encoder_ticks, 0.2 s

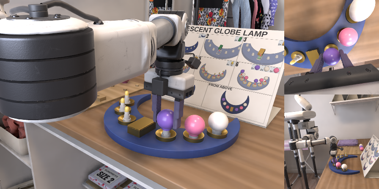R joints 104 88 -89 126 -91 92 20, 534 -259 69, 0 0 -100, 3 -100 0, 48. Torso joints 611. Base. Camera 72 -578 337, 71 61 -34, 66 -75 1
3232,3052,1037,3477,1013,3097,2276,48,611,0,0,2048

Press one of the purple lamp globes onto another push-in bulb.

3232,3048,1030,3477,1006,3093,2275,38,611,0,0,2048
